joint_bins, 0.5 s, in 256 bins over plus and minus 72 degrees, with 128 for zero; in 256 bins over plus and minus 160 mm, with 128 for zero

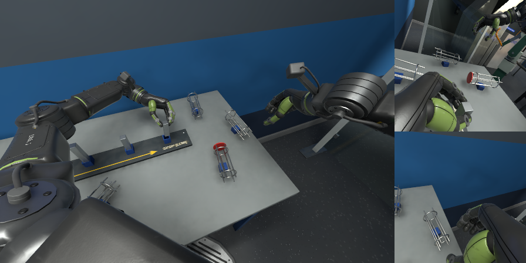R joints 95 38 -88 110 -116 61 -93, 519 -28 1051, 0 43 -90, 100 1 1, 50, tips 15 14 124, 21 80 126, 4 79 125, -12 80 121, -28 82 109. L joints 59 62 -66 63 146 -90 -30, 426 313 962, -61 -62 -49, -71 70 -1, 15, tips 16 -29 124, 21 -60 126, 4 -59 125, -12 -52 121, -28 -56 109. Torso joints 420. Base. Camera 95 33 1386, 60 27 -75, 40 -91 0

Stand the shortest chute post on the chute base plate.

128 128 128 128 128 128 128 134 128 128 128 128 128 128 128 128 128 128 128 128 128 128 128 125 128 129 125 131 125 122 0 128 128 128 128 128 128 128 128 128 128 128 128 128 128 128 128 128 128 128
